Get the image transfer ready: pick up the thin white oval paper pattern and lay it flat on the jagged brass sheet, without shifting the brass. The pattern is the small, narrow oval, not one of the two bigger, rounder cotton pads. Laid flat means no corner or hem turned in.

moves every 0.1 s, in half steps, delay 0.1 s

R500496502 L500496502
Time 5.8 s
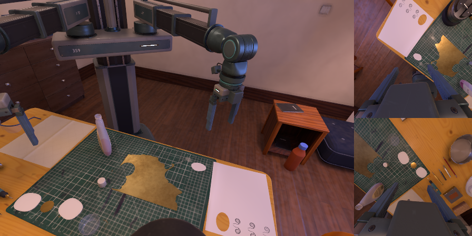C537 R398593328500600501411500455080e396530353 L542593363499600500411500454080e530530385

R506496503498498500500 L505496505498498498500
R515496504492496499500 L514496512496498499500
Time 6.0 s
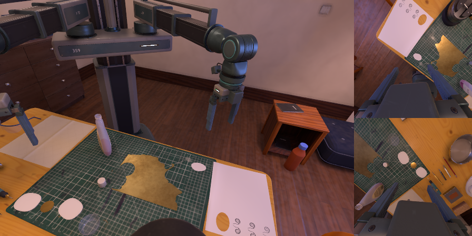C537 R398593328500600501411500455080e396530353 L542593363499600501411500455080e530530385

R527494509486494498500 L527496523494496497500
R542492511481492496500 L538494533489492495500
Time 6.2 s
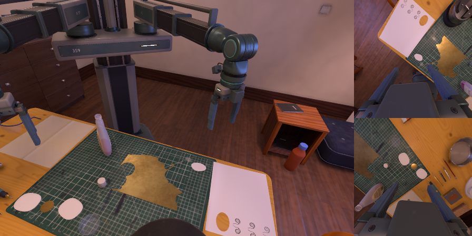C537 R400593328500600497412499453080e398530355 L544593364500600499411500454080e530530387

R558490513475488495500 L550494542485490492500
R568486516471484492496 L557492551483488490500
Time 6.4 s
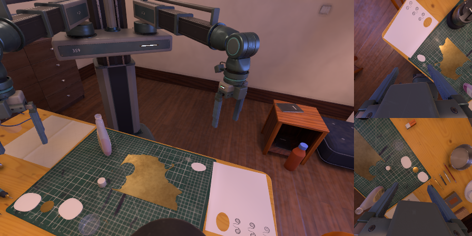C537 R406593329502599489413496451080e400530360 L549593368503600494413499450080e533530392

R575482519468482490500 L560490557482488488500
R577478521470482490500 L558488557482488488500
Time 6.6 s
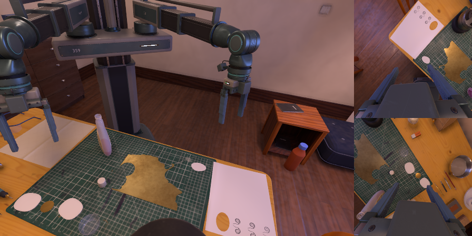C537 R414591331506597478416493446076e405530367 L556592374507599488415499447080e536530400

R579474520470482488500 L556486558484488488500
R581470520472482485500 L556486559484486488500
